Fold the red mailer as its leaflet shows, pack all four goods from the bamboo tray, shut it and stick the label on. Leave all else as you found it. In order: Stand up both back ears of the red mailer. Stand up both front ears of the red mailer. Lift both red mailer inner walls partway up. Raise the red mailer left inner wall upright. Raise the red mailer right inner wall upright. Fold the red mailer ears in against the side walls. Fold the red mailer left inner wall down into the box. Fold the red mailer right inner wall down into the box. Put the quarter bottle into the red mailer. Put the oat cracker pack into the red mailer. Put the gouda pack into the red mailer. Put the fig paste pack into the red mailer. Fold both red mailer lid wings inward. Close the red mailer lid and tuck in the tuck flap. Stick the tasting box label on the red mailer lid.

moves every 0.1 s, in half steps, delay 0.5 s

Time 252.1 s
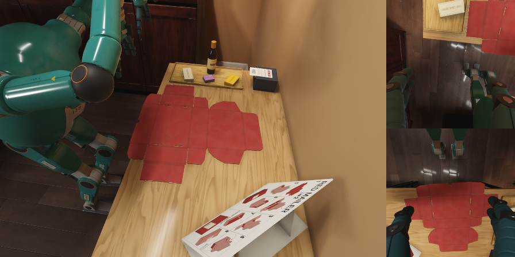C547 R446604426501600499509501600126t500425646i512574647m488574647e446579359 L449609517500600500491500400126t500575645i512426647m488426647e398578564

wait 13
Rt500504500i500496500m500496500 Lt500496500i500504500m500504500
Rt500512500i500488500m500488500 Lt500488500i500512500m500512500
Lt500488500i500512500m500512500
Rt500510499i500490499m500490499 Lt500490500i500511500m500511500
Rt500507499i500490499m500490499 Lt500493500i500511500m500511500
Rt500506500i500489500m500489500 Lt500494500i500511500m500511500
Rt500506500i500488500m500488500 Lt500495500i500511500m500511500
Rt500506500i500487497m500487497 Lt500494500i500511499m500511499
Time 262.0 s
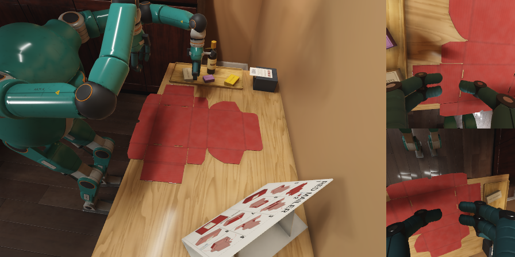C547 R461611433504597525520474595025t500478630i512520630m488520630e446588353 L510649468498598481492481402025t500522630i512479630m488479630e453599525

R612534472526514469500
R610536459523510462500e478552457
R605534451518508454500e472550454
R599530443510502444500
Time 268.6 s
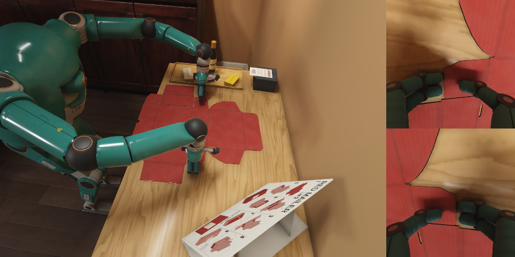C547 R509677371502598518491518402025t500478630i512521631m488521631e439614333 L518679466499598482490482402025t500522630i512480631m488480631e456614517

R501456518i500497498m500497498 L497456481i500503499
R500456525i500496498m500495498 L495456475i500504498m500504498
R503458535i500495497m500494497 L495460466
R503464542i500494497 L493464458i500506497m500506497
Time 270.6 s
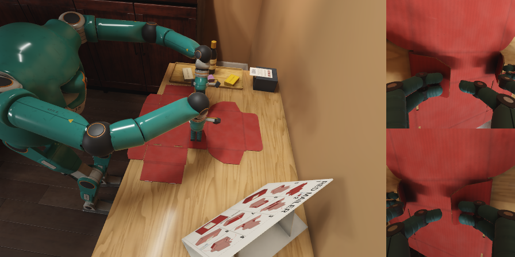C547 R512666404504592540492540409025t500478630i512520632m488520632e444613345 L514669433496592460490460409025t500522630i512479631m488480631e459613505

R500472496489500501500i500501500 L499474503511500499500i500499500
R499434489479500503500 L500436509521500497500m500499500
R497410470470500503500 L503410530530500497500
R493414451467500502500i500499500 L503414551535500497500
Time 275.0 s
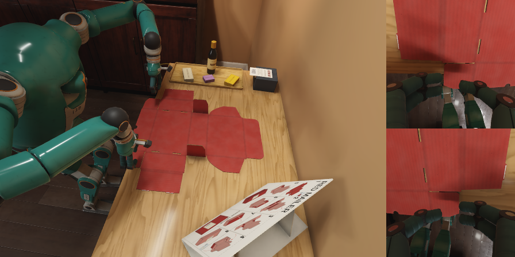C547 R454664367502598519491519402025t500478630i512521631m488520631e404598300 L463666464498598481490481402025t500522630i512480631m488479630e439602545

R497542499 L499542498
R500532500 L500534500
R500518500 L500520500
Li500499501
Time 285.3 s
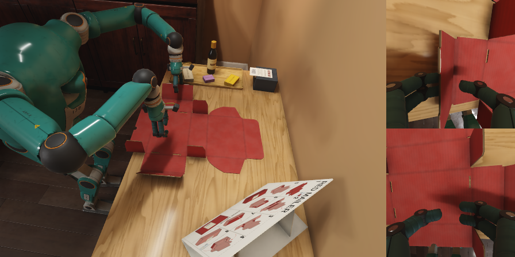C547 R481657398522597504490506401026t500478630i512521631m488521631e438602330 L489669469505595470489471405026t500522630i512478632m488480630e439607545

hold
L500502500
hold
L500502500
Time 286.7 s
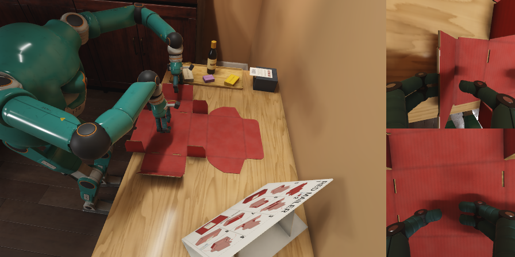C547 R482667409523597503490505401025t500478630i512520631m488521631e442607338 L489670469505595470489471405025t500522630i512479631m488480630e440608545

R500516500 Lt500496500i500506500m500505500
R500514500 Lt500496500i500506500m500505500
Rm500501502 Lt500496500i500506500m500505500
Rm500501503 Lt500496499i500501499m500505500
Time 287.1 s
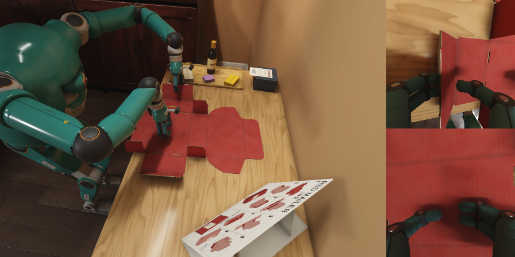C547 R482676409523597503490505401025t500478630i512520631m488521631e442612338 L489670469505595470489471405014t500516630i512485631m488486631e440608545

Lt500496499m500504500
Rm500502504 L502498499t500498498i500503498m500502499
Rm500502505 L500488496502500499500t500494495i500508496m500505496
L500474491506500499500t500489492i500512494m500509493
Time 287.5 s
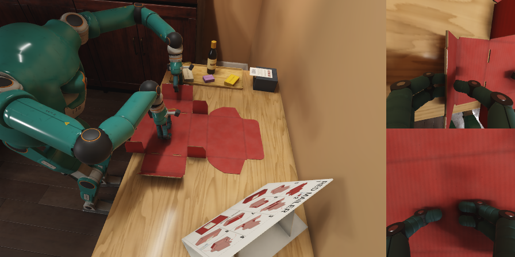C547 R482677409523597502490505401025t500478630i512520631m488520628e442613338 L489670469505595470489471405005t500513630i512490631m488491631e440608545

Rm500502506 L498464485517500497500t500488491i500511494m500510493
L497458479526500497500t500487491i500511494m500510494
Rm500504506 L497454470532500496500
L497454463534500495500i500510495
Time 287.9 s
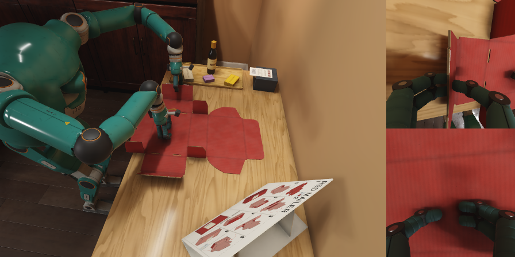C547 R482678409523597502490504401025t500478630i512520631m488520628e442613338 L489669469505595470489471405000t500510630i512492630m488494631e440608545

Rm500506506 L496458456534500495500
L495462450532500496500
Rm500506506 L495470446530500497500e537470411
Rm500507506 L493478442529500498500
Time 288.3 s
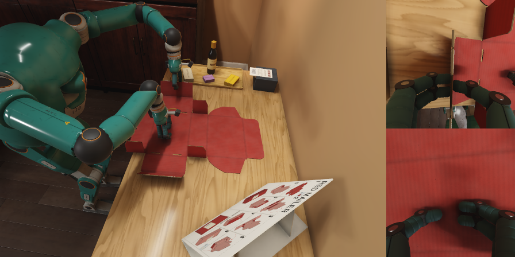C547 R482677409523597502490504401024t500478630i512520631m488518629e442613338 L488662465507598483488484402000t500510629i512495630m488495630e444604540

L491486439525500500500e526474403
Rm500507506 L491494439522500499500e518472410
Rm500508506 L494498460e508478445
L496502484503502501500e501488481
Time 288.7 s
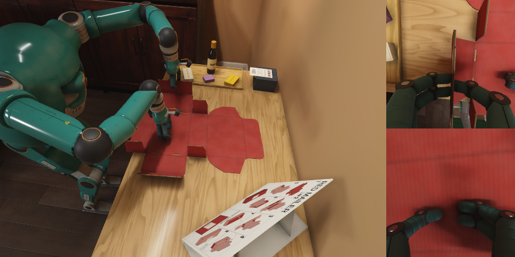C547 R482677409523597502490504401024t500478630i512520631m488519630e442613338 L488653456511599508489509401000t500510629i512495630m488495630e453599524

R500514500m500509506 Le500500500
Rm500509506
Rm500509506
Lt500486489
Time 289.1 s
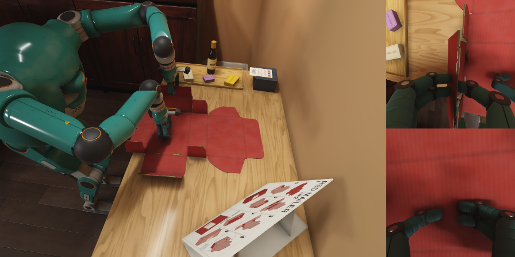C547 R482677409523597502490505401024t500478630i512520631m488519630e442613339 L487649445513596526490528404000t500510630i512494631m488494630e459592504

L497508499t500488491i500509495m500508495
L498508501t500495497i500503498m500503498
Rm500510507 Lt500501500i500499500m500499500
L499506503497500502500t500502500i500498500m500498500
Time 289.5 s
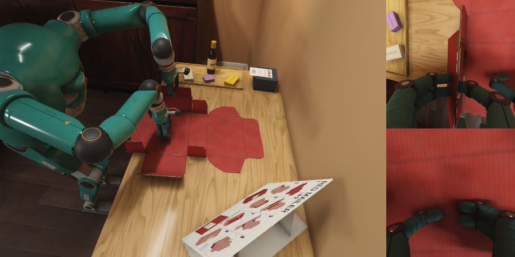C547 R482677409523597502490505401025t500478630i512520631m488519630e442613339 L486649444513595527489529405000t500510630i512494631m488494630e459591501

L500504504495500503500t500504500i500497500m500497500
L500502504t500504500i500496500m500496500
R500510496m500511507 L501498502496500500500t500510500i500488500m500488500
R497486483 L501486497i500489500m500488500
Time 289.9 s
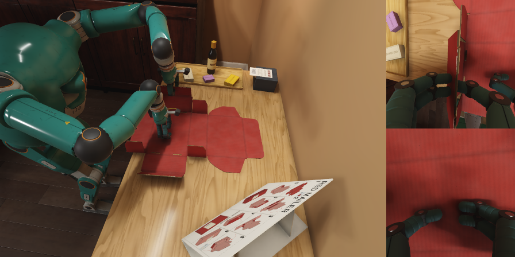C547 R482677409523597502490505401025t500478630i512520631m488520630e442613339 L486649445513595527489528405000t500510630i512494631m488494630e459591501

R497456470 L502470495497500502500t500506499m500491500
R497430463 L499456487t500502499m500496500e496472493
R496422463502500499500m500495496 L496452480496500500500t500500499e493454488
R497428445506500503500m500491495 L492478465489502497500e495470491
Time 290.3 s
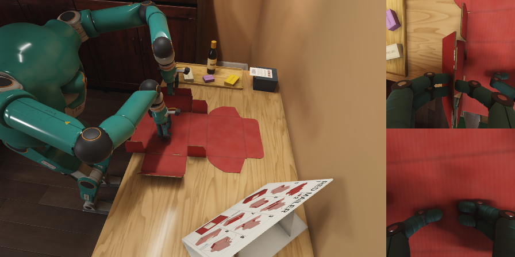C547 R482677409523597503490505401025t500478630i512520631m488520630e442613338 L486650445512596524489525404011t500516631i512488631m488488630e459591503

R498438421513498507500m500492495 L490512453481502495500e501502497
R499446411517498509500 L488532445477500492500e504516495
R496444411517498511500 L487534443477500492500e504520495
R497442412517498511500m500499499 L486534446477502492500e506530494
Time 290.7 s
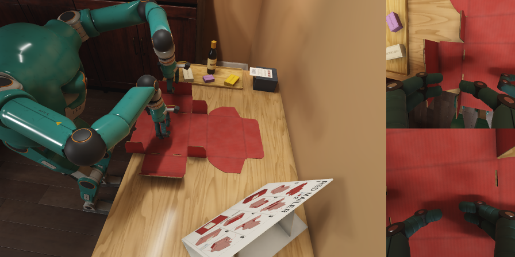C547 R481664402523597503490505401029t500478630i512520631m488529636e439606332 L486641443511597522489523403025t500522630i512480631m488479630e458585502

R498448410517498509500 L489538447479502491500e508542493
R498472405517498506500 L490546453483500494500
R494502403518500504500 L491550459486500496500
R493530405517500502500 L496556468492500498500
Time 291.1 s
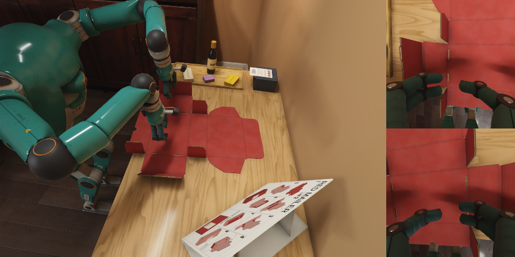C547 R480653387519597512491514401026t500478630i512520631m488521631e430601320 L484645433516598509489511401025t500522629i512480631m488479630e458586501

R491552409516500500500e437506464 L496566477
R491560414515500498500e443504472 L499568482
R492558415513500499500e454506480 L500564484
R494538444509500500500 L499540489
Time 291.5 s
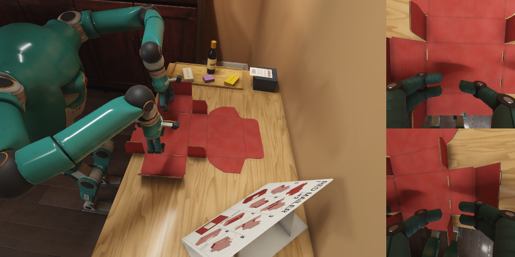C547 R479645368513596525491527404025t500478630i512520631m488521630e416596307 L481653422521598495489497401025t500522629i512480631m488479630e460593499

hold
R500502500 L498502501
hold
L500500500
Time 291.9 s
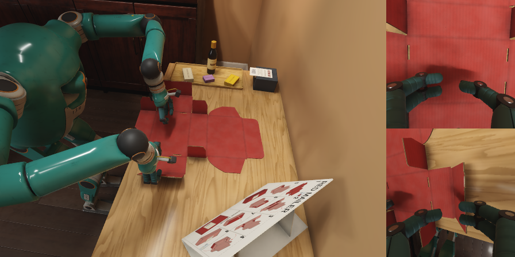C547 R477656346513592538491539409025t500478630i512520631m488521630e400598298 L481669416522597493488495401025t500522629i512480631m488479630e461603494

hold
hold
L502498499
hold
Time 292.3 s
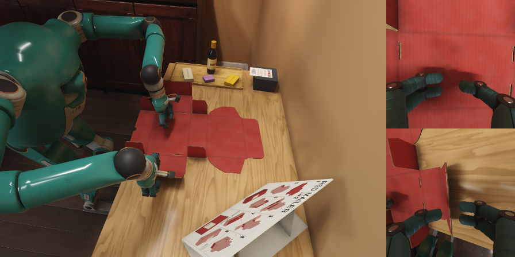C547 R477658344513591539491541409025t500478630i512520631m488521630e399598298 L481671415522597493488495401025t500522629i512480631m488479630e461604494

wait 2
R503522514500498500500t500505500i500495500m500495500 L498514492499498498500
R508542527 L497528486499496498500
R511552533500496500500i500495500m500495500 L497536490500496500500
R509548529t500503500i500495500m500495500 L501532497
R505530518t500503500i500495500m500495500 L500526500
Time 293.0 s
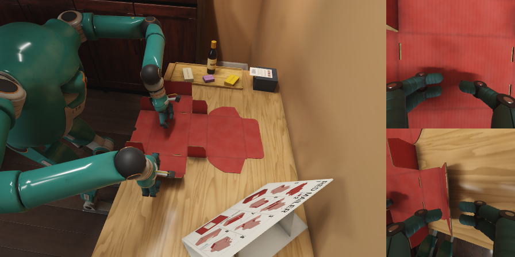C547 R477658344513591539491541409025t500478630i512520631m488521630e399598298 L481670415522597493488495401025t500522629i512480631m488479630e461604494

R501510506t500503500i500495500m500495500 L500518500
Rt500504500i500495500m500495500 L500514500
R500500500t500504500i500495500m500495500 L498516501
Rt500504500i500495500m500495500 Lm500500503
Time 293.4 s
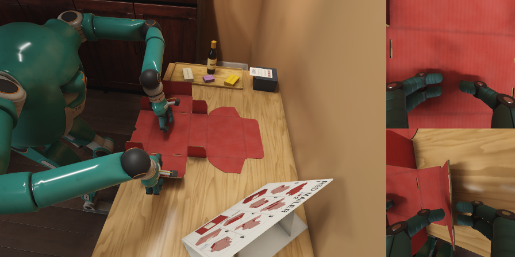C547 R479665348512591539493540409016t500482630i512516631m488516630e402602299 L480675413522597493491495401025t500522629i512480631m488479630e461606492

Rt500504500i500495500m500495500 Lm500499504
Rt500505500m500496500
R501498502498500501500t500502498i500498498m500498499 Lm500498505
R502482515485498502500t500507494i500494495m500495496 Lm500498506
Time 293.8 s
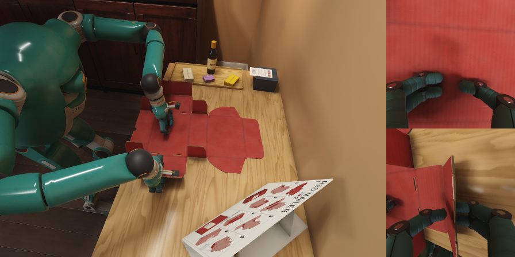C547 R479669351512591539493540409006t500487630i512510631m488510631e404604300 L481679414523597493491495401025t500522629i512480631m488480628e461609491

R502464529471498502500t500511490i500490492m500491493
R504454532465500503500t500512491i500489493m500490493 L499514498m500497506
R504454528465502503500t500512491m500490494 Lm500497506
R504454532467500502500t500512492
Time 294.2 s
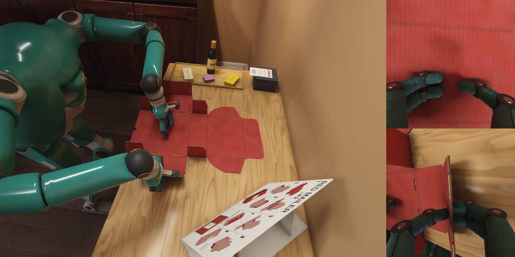C547 R479669351512591539493540409000t500490631i512507632m488506631e404604300 L481679414523597493491495401024t500522629i512480631m488481628e461609491

R505456538467500502500 Lm500496506
R506460544467500502500 Lm500496506
R507464549469500501500
R506470556471500502500e565482564 Lm500495507
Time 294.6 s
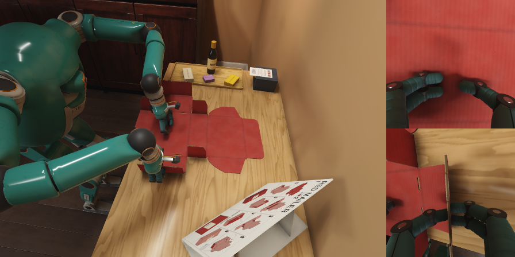C547 R479663355511597524493524403000t500491629i512506630m488506630e409601303 L480679414522597493491495401024t500522629i512480631m488481629e461609491

R506478561472500504500e565484572
R507486562474500503500e560488574
R507492558478500501500e548482570
R505500538e527482544 Lm500494507
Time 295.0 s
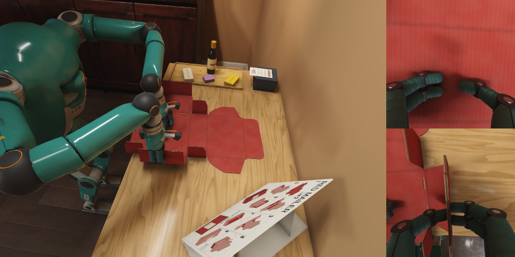C547 R480654362509600499492499400000t500491629i512506630m488506630e421598311 L480678413522597493491495401024t500522629i512480631m488481629e461608491

R503504514497500502500e509492516
Re500500500
Lm500493506
Ri500490495
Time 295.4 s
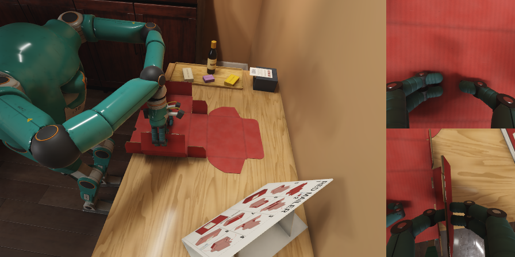C547 R481648375508597475492476403000t500490629i512506630m488506630e437593329 L480678413522597493491495401024t500522629i512480631m488481630e461608491

R502504499t500506496i500495498m500495498 Lm500493506
R501504497t500499500i500499500m500499500 Lm500492506
R502504495503500501500t500498500i500502500m500501500
R502504495504500500500t500497500i500503500m500503500
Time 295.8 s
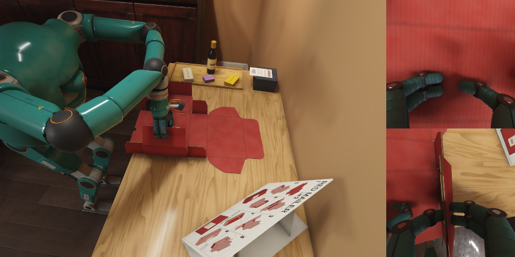C547 R481648378507595471492471404000t500490630i512506630m488506630e438592332 L480678413522597493491495401024t500522629i512480631m488481630e461608491

R502500495506500499500t500497499i500504499m500504499 Lm500492507
R502498495t500492499i500510500m500510500
R502490499503500501500t500492499i500512500m500514499 Lm500492507
R501476506503500501500t500493500m500513500
R502460512503500501500t500497500m500505500 Lm500491507
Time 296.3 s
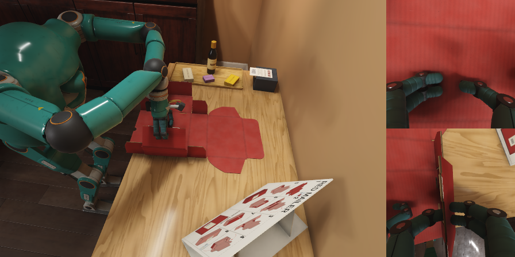C547 R481648378507596471493472404001t500488630i512506630m488507630e438592331 L480678413522597493491495401025t500522629i512480631m488480630e461608491

R504452516504500500500i500502500e501466511
R531468510512500500500e501472511
R570498498521500500500e505496509
R595522491528500501500
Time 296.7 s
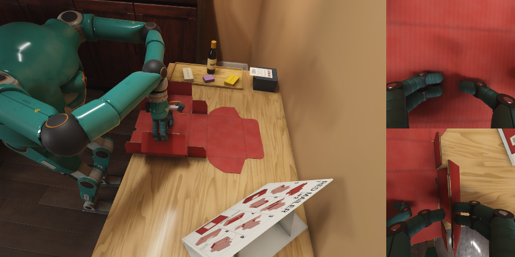C547 R481647377507596474492475404017t500481629i512515630m488516630e436592329 L480678413522597493491495401025t500522629i512480631m488480630e461608491

R601538488528500501500 Lm500491507
R592552485522500499500
R572572478512500498500
R547566481 Lm500490507
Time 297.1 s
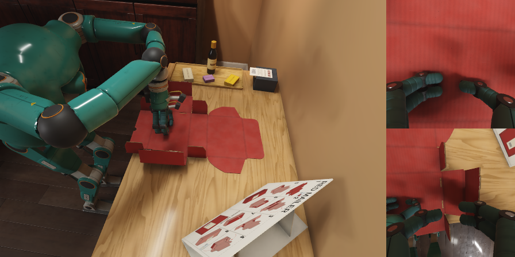C547 R483639380507597479492479402025t500478629i512520630m488521630e437587331 L480678413522597493491495401025t500522629i512480631m488480630e461609491

R520532491
R504508500 L499518503
R500502500500500500500
hold
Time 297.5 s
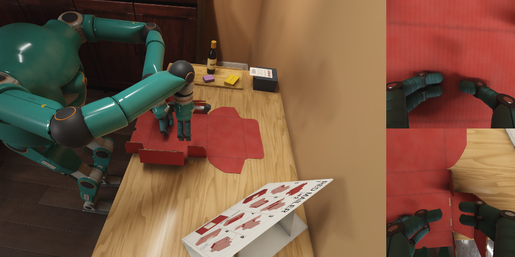C547 R503645378507600497492498400025t500478629i512520630m488521630e440592335 L480678413522597493491495401025t500522629i512480631m488480630e461609491

Rt500501500
R500516500t500506500i500495500m500496500 Lm500490507
R501534502
R501548502m500496500
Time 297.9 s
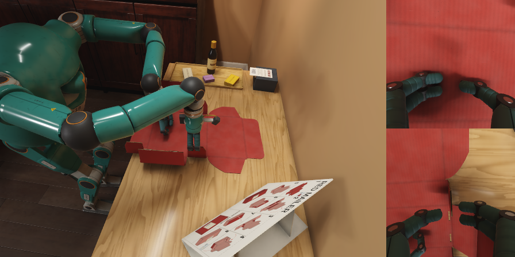C547 R509653376508600499492500400025t500478629i512520630m488521630e441597337 L480678413522597493491495401025t500522629i512480631m488480630e461609491

R502550503t500503500i500495500m500496500
R501538502i500495500m500496500
Rt500502500m500496500 Lm500489507
Rt500503500i500495500m500496500
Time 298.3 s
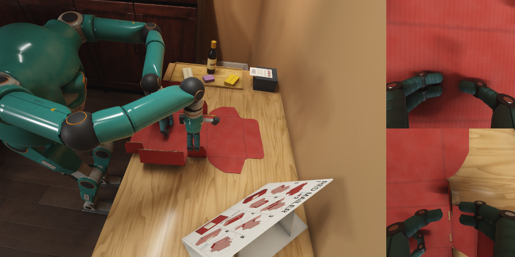C547 R509655376507600499492500400020t500481629i512518630m488519630e441599337 L480678413522597493491495401025t500522629i512480631m488480630e461609491

R501502502t500503500i500495500m500496500
Rt500504500i500495500m500496500
R502502503t500504500i500495500m500496501
Rt500504500i500496500m500496501
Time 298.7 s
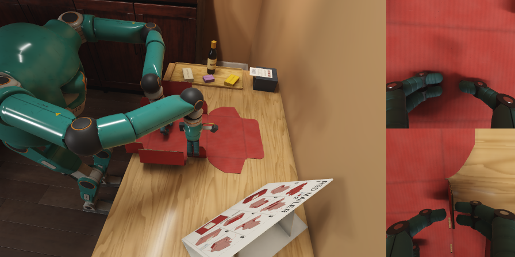C547 R509663376507600499492500400012t500485629i512513630m488515630e442602337 L480678413522597493491495401025t500522629i512480631m488480630e461609491

Rt500499500i500501500m500495500
R503502501t500500499i500499499m500500499
Rt500506496i500494497m500497497
R501502502t500512492i500490494m500494495
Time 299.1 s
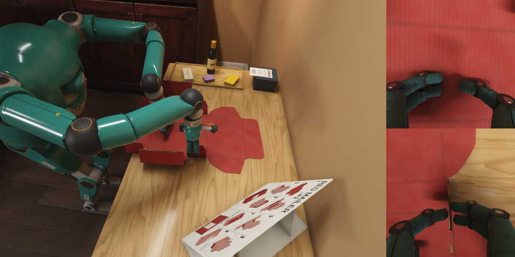C547 R509664376508600499492500400004t500488630i512508630m488511630e442602337 L480678413522597493491495401025t500522629i512480631m488479630e461609491

Rt500513491i500489493m500491494
Ri500489493
Rt500512492i500488493m500491495
hold
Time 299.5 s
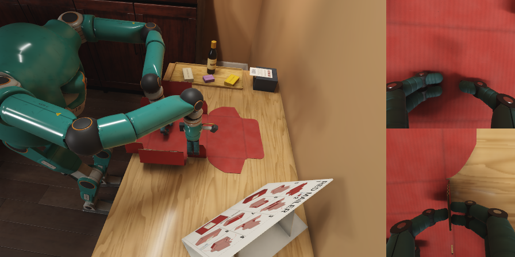C547 R509664377508600499492500400001t500489630i512507631m488507631e442602337 L480678413522597493491495401025t500522629i512480631m488479630e461609491

hold
R498498501501498493500 Lm500489507
R494496501498498485500
R485494502499500478500
R479492503499500473500 Lm500488508
R475494500498500471500
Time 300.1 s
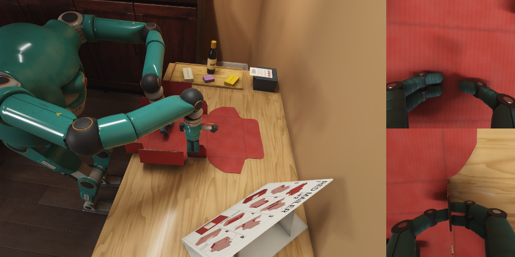C547 R509664377508600499492500400000t500492629i512506630m488507629e442603337 L480678413522597493491495401025t500522629i512480631m488479630e461609491

R471494502498500471500
R470496503499500473500
R469500506499500473500
R467504507498498476500
